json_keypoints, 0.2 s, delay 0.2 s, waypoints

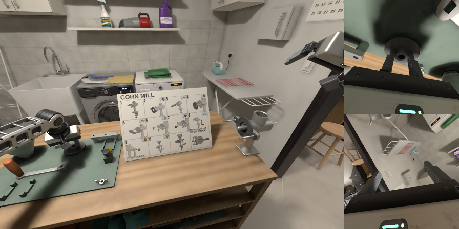R 596 -269 1264, 88 0 -47, 18 93 33, 110. L 456 592 892, 25 23 -94, -67 74 0, 33. Base. Head 14 32. Camera 127 22 1354, 82 20 -53, 24 -97 0
{"right": {"points": [490.7, -269.5, 1320.8, 585.0, -329.5, 1242.5, 607.8, -209.0, 1285.6]}, "left": {"points": [425.6, 564.2, 1005.2, 437.8, 611.8, 892.5, 473.7, 572.5, 892.4]}, "base": [0.0, 0.0, 0.000], "head": [0.244, 0.558]}

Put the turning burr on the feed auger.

{"left": {"points": [426.4, 563.6, 1045.9, 441.9, 606.9, 932.9, 471.2, 574.6, 932.9]}, "head": [0.241, 0.558]}
